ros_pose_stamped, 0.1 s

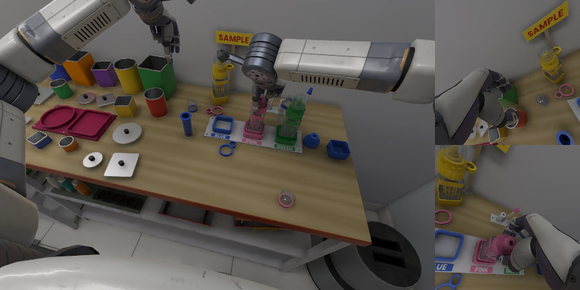R 614 0 135, 0 1 -100, 95 -30 -1, 41, tips 15 18 124, 24 75 125, 5 75 125, -10 42 56, -22 41 52. L 649 279 243, 0 1 -100, -99 -17 0, 48, tips 15 -15 124, 24 -78 125, 6 -79 125, -10 -40 66, -21 -39 59. Base. Camera 123 18 530, 60 14 -78, 23 -97 0
right_pose: {position: {x: 0.6141, y: -0.0004, z: 0.1347}, orientation: {x: -0.808, y: -0.590, z: 0.000, w: 0.003}}
right_gripper: {position: 0.0414}
right_thumb: {thumb_x: 0.0154, thumb_y: 0.0184, thumb_z: 0.1243}
right_index: {index_x: 0.0239, index_y: 0.0751, index_z: 0.1251}
right_middle: {middle_x: 0.0053, middle_y: 0.0745, middle_z: 0.1249}
right_ring: {ring_x: -0.0096, ring_y: 0.0417, ring_z: 0.0565}
right_little: {little_x: -0.0216, little_y: 0.0407, little_z: 0.0517}
left_pose: {position: {x: 0.6491, y: 0.2795, z: 0.2431}, orientation: {x: -0.765, y: 0.644, z: 0.002, w: 0.002}}
left_gripper: {position: 0.0483}
left_thumb: {thumb_x: 0.0151, thumb_y: -0.0151, thumb_z: 0.1245}
left_index: {index_x: 0.0239, index_y: -0.0782, index_z: 0.1253}
left_middle: {middle_x: 0.0062, middle_y: -0.0787, middle_z: 0.1255}
left_ring: {ring_x: -0.0099, ring_y: -0.0402, ring_z: 0.0656}
left_little: {little_x: -0.0212, little_y: -0.0388, little_z: 0.0592}
base: {forward: 0.0000, left: 0.0000, turn_left: 0.000}

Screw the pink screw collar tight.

right_pose: {position: {x: 0.6142, y: -0.0013, z: 0.1337}, orientation: {x: -0.926, y: -0.377, z: 0.001, w: -0.001}}
right_gripper: {position: 0.0264}
right_thumb: {thumb_x: 0.0190, thumb_y: 0.0536, thumb_z: 0.1131}
right_index: {index_x: 0.0219, index_y: 0.0557, index_z: 0.1203}
right_middle: {middle_x: 0.0052, middle_y: 0.0566, middle_z: 0.1190}
right_ring: {ring_x: -0.0106, ring_y: 0.0426, ring_z: 0.0557}
right_little: {little_x: -0.0215, little_y: 0.0416, little_z: 0.0508}
left_pose: {position: {x: 0.6495, y: 0.2794, z: 0.2432}, orientation: {x: -0.765, y: 0.644, z: 0.002, w: 0.002}}
left_gripper: {position: 0.0481}
left_thumb: {thumb_x: 0.0154, thumb_y: -0.0149, thumb_z: 0.1245}
left_index: {index_x: 0.0239, index_y: -0.0781, index_z: 0.1253}
left_middle: {middle_x: 0.0061, middle_y: -0.0789, middle_z: 0.1254}
left_ring: {ring_x: -0.0099, ring_y: -0.0405, ring_z: 0.0655}
left_little: {little_x: -0.0209, little_y: -0.0388, little_z: 0.0592}
